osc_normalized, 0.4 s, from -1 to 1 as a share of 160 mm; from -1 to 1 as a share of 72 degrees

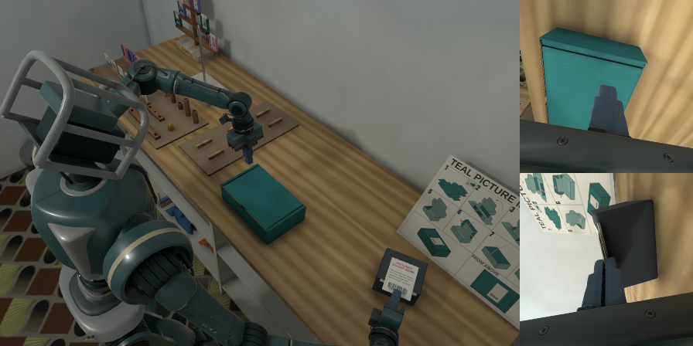R 546 -542 930, 91 38 -17, -15 -7 -99, 2. L 522 61 996, 0 -18 -98, 100 -2 0, 0. Base. Camera -51 -691 1941, 43 53 -73, 77 -64 0

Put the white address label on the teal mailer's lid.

[0.002, 0.001, 0.004, 0.002, 0.003, 0.000, 1.00, 0.000, 0.000, 0.000, 0.000, 0.000, 0.000, 1.00, 0.000, 0.000, 0.000]
